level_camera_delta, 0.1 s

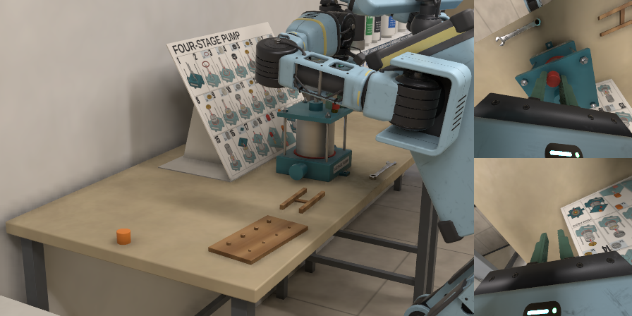R 294 379 2314, 1 100 -1, -67 0 -75, 20. L 261 444 1887, 0 100 0, -91 0 -42, 25. Base. Camera 638, 0 30 95, 100 0 0

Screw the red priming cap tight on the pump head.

R500500500500500500500 L502500500500533500510
